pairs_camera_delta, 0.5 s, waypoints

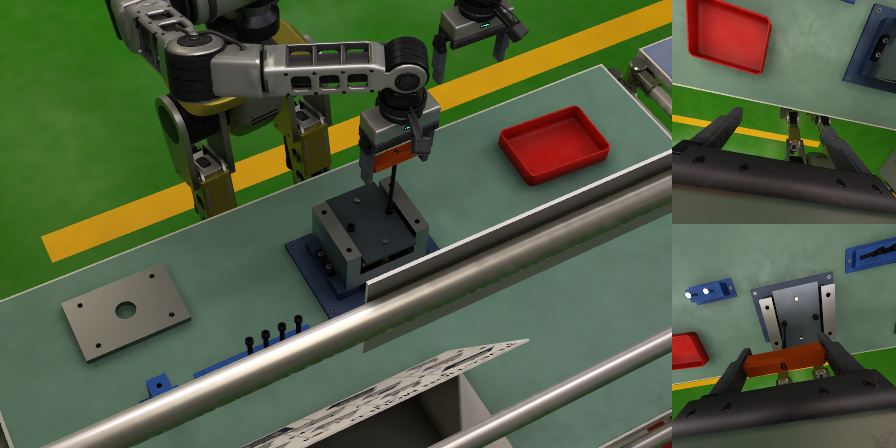R 90 -92 1601, -3 60 80, -87 38 -32, 89. L 224 -269 1766, -2 61 80, -89 36 -29, 110. Base. Camera 2374, 2 -60 -80

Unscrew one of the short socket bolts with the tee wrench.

R: position x=-1 y=+0 z=+0 rotation rx=+1.4 ry=-39.5 rz=-52.3 grip=-10 | L: position x=+0 y=-1 z=-1
